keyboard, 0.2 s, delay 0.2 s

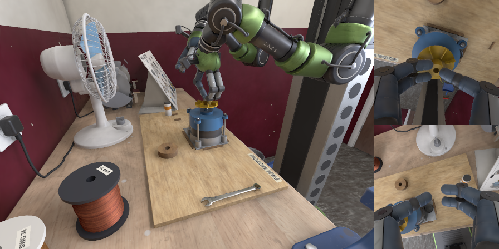R -31 104 652, -55 82 -16, -14 10 99, 14, tips 0 -16 129, 12 15 131, -12 15 131. L 54 170 522, 0 100 0, -45 0 89, 10, tips 0 13 128, 12 -14 130, -12 -15 131. Base. Camera 322, -2 44 90, 100 3 0

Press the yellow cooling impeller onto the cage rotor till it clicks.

L> f4 x10
